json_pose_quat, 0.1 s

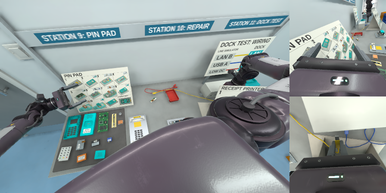R 171 -758 104, -2 1 -100, -36 -93 0, 14. L 621 122 212, 9 -99 -7, -96 -7 -28, 110. Base. Camera 116 -39 691, 48 -29 -83, -51 -86 0
{"right": {"position": [0.171, -0.758, 0.104], "rotation": [0.004, -0.983, 0.182, 0.010], "gripper": 0.014}, "left": {"position": [0.621, 0.122, 0.212], "rotation": [0.382, 0.464, -0.566, 0.564], "gripper": 0.110}, "base": [0.000, 0.000, 0.000]}

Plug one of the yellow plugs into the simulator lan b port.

{"right": {"position": [0.172, -0.756, 0.094], "gripper": 0.000}}
